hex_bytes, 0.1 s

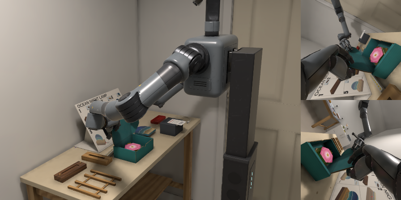R -110 604 1607, -55 80 -23, -22 -40 -89, 18, tips 16 32 122, 25 64 123, 6 68 123, -13 40 60. L -209 596 1426, -12 80 59, -62 40 -67, 17, tips 17 -32 121, 25 -64 123, 6 -68 123, -13 -40 61. Base. Camera 762, -1 29 96, 100 2 0

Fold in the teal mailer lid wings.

81380F8058597BB8C2F7B7FF7E48027FD80F80C80080C8038008008008187F68027917CB745D4F800800800800800800800800800800800800800800800
